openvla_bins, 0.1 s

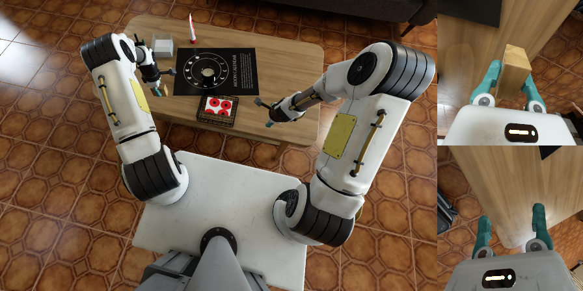R 220 -127 822, 1 -7 100, 23 -97 -7, 72. L -274 -257 909, 0 36 93, -5 93 -36, 29. Camera 848, 0 -36 -93

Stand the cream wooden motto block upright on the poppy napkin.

128 128 128 128 128 128 254 131 128 127 128 128 128 1
